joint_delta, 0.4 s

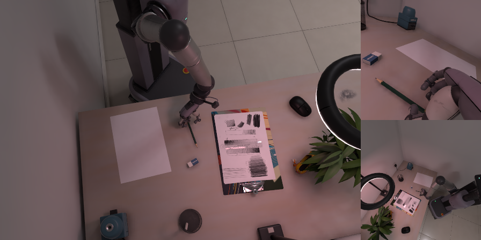R joints 141 19 2 127 89 60 25, 393 -328 780, 41 -27 -87, -56 -83 0, 19, tips 14 17 91, 14 61 91, 5 37 62, -9 34 55. Torso joints 636. Camera 555 -655 1851, -19 28 -94, 82 57 1

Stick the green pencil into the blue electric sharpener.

R469502502487509501528501t500499500i500500500m500500500r500500500
